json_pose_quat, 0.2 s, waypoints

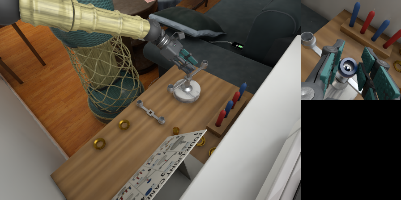R 743 154 196, 67 38 -64, 50 -87 0, 33. Base. Camera 1131 -318 752, -51 32 -80, 62 78 -9
{"arm": {"position": [0.743, 0.154, 0.196], "rotation": [0.109, -0.874, -0.233, -0.412], "gripper": 0.033}, "base": [0.000, 0.000, 0.000]}

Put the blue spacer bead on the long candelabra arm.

{"arm": {"position": [0.743, 0.153, 0.179], "rotation": [0.104, -0.875, -0.235, -0.410], "gripper": 0.023}}
